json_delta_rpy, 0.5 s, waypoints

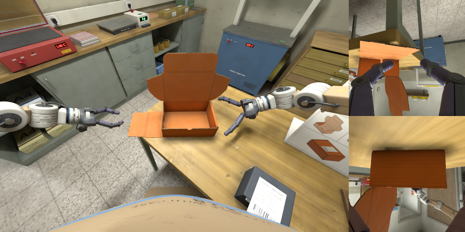R 441 -207 929, 7 85 -52, -100 9 1, 126, tips 0 -101 126, 0 101 130. L 439 262 914, 42 -69 -59, 85 52 0, 46, tips 0 31 146, 0 -31 147. Base. Head 0 52. Camera 97 0 1360, 62 0 -79, 0 -100 0

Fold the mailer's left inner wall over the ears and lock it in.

{"right": {"position": {"x": -1.7, "y": 3.4, "z": -6.9}, "rotation": {"roll": -0.6, "pitch": -0.6, "yaw": 1.9}, "thumb": {"thumb_x": 0.0, "thumb_y": -0.1, "thumb_z": -0.1}, "index": {"index_x": 0.0, "index_y": 1.1, "index_z": -1.0}}, "left": {"position": {"x": -0.1, "y": 0.3, "z": 0.0}, "rotation": {"roll": -0.1, "pitch": 0.0, "yaw": 0.0}, "thumb": {"thumb_x": 0.0, "thumb_y": -0.1, "thumb_z": 0.0}, "index": {"index_x": 0.0, "index_y": 0.2, "index_z": 0.0}}, "base": {"forward": 0.1, "left": 0.0, "turn_left": 0.0}}
